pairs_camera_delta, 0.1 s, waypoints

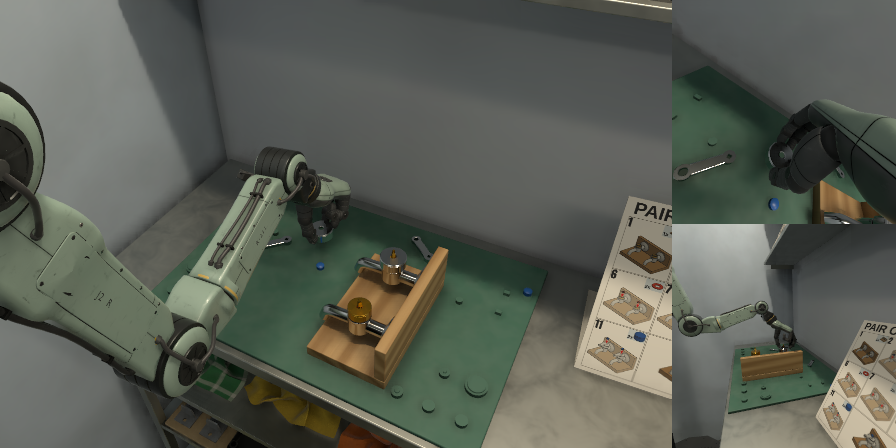R -29 7 1165, 3 74 67, 56 -57 61, 41, tips 19 25 148, 31 86 150, 8 85 150, -13 51 68. Base. Camera 841, -3 -75 -66

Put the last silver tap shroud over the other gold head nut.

position x=-2 y=-12 z=-35 rotation rx=+0.1 ry=+0.4 rz=+0.2 grip=-15 thumb thumb_x=+2 thumb_y=+10 thumb_z=-2 index index_x=-1 index_y=-6 index_z=-1 middle middle_x=+0 middle_y=-5 middle_z=-1 ring ring_x=+0 ring_y=-1 ring_z=+1 | base forward=+0 left=+0 turn_left=-0.1
